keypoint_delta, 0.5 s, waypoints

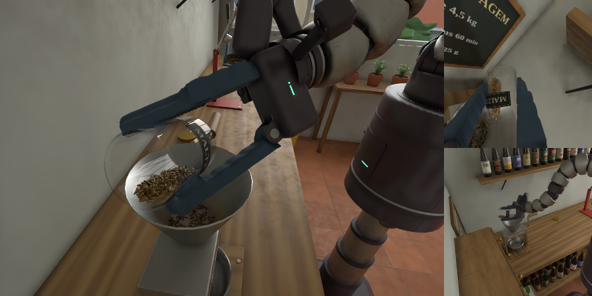R -76 117 194, -86 25 -45, -45 -79 42, 69. Camera 1431, 3 56 83, 100 -5 0

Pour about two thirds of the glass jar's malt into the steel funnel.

R485487504515512502505549507
